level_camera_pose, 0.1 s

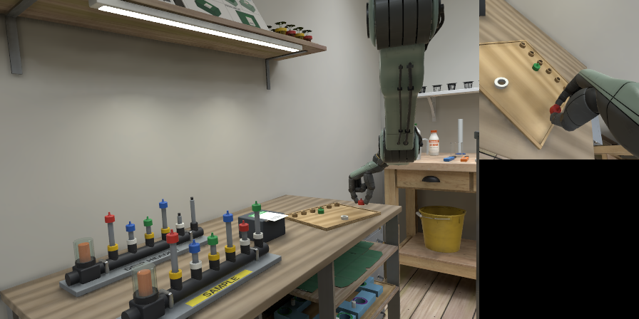R 468 323 1365, -2 100 3, -71 -3 70, 8, tips 20 36 148, 21 75 150, 8 52 85, -14 49 75. Base. Camera 378, -1 10 100, 100 6 0
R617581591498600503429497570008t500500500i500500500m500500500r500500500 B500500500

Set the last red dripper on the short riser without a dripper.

R614570590498600503428497570000t501512497i502488497m500500496r500500498
